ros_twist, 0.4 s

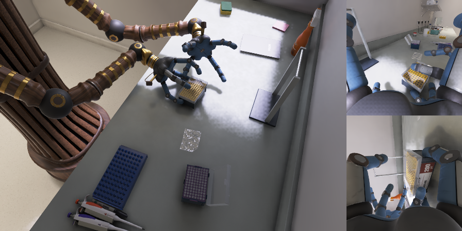R 805 212 77, 98 -12 -19, -5 72 -69, 133, tips 0 -71 179, 82 -10 179, -12 82 178, -64 0 179. L 852 273 142, 53 -85 -1, -59 -38 71, 195, tips 0 137 159, 137 0 162, 0 -137 162, -138 0 162. Camera 1002 -414 823, -22 50 -84, 91 42 1

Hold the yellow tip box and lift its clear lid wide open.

right_twist: {linear: {x: -0.001, y: 0.000, z: -0.003}, angular: {x: 0.00, y: 0.00, z: 0.00}}
right_gripper: {position: 0.147}
right_thumb: {thumb_x: 0.000, thumb_y: 0.000, thumb_z: 0.000}
right_index: {index_x: 0.003, index_y: 0.012, index_z: 0.000}
right_middle: {middle_x: 0.015, middle_y: 0.001, middle_z: 0.001}
right_ring: {ring_x: 0.000, ring_y: 0.000, ring_z: 0.000}
left_twist: {linear: {x: 0.000, y: -0.006, z: -0.010}, angular: {x: 0.00, y: 0.00, z: 0.00}}
left_gripper: {position: 0.195}
left_thumb: {thumb_x: 0.000, thumb_y: 0.000, thumb_z: 0.000}
left_index: {index_x: 0.000, index_y: 0.000, index_z: 0.000}
left_middle: {middle_x: 0.000, middle_y: 0.000, middle_z: 0.000}
left_ring: {ring_x: 0.000, ring_y: 0.000, ring_z: 0.000}
